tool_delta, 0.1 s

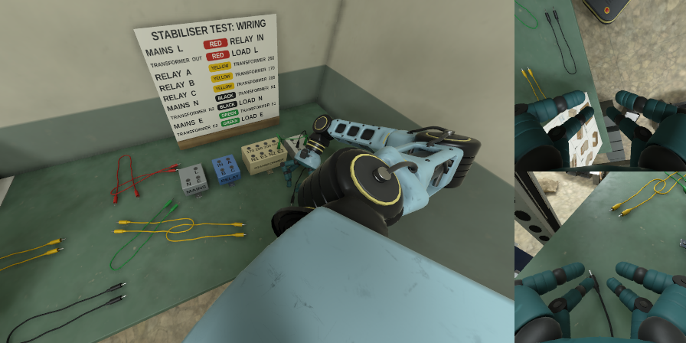R 121 541 382, -47 68 -57, -77 0 64, 33, tips 19 -24 109, 19 24 109, -19 17 131, -19 -17 131. L -523 287 -135, 0 100 0, 17 0 -99, 32, tips 19 24 109, 19 -24 109, -19 -17 131, -19 16 131. Base. Head -57 50. Camera 617, 0 77 64, 100 0 0

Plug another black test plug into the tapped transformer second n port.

R498496503513457482500i500500500m500500500r500500500 L500500500500500500501t500500500i500500500r500500500 B500500500
